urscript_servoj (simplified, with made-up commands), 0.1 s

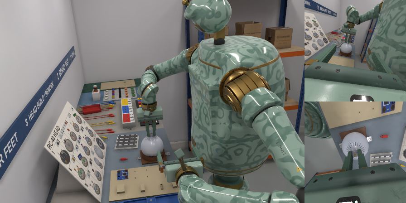R joints 62 49 -79 137 -155 117 135, 301 -171 122, 1 1 -100, 100 2 1, 16. L joints -21 60 -10 129 158 -60 93, 243 144 208, 2 -100 -1, -100 -2 0, 110. Torso joints 375. Base. Camera 380 923 718, -8 -92 -37, -99 11 -7
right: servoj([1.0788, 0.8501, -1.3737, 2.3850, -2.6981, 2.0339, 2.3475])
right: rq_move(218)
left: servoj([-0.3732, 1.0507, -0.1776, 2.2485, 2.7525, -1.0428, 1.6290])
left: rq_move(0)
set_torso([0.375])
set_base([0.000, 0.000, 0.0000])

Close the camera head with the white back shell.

right: servoj([1.0684, 0.8534, -1.3763, 2.3815, -2.7034, 2.0232, 2.3478])
right: rq_move(255)
left: servoj([-0.3711, 1.0506, -0.1788, 2.2485, 2.7518, -1.0421, 1.6303])
set_base([0.000, 0.000, -0.0001])
